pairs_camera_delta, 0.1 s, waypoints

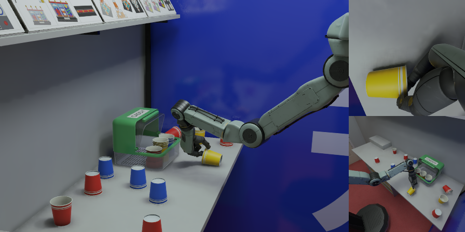R 142 151 2028, 72 28 64, -50 84 20, 0, tips 20 43 148, 21 71 150, 8 52 90, -13 48 79. Base. Camera 742, 1 -97 -26

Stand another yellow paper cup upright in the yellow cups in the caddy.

position x=+2 y=+1 z=-1 rotation rx=+0.0 ry=+0.2 rz=-0.2 thumb thumb_x=+0 thumb_y=+3 thumb_z=+0 index index_x=+1 index_y=-3 index_z=+0 middle middle_x=+0 middle_y=+0 middle_z=+0 ring ring_x=+0 ring_y=+0 ring_z=+0
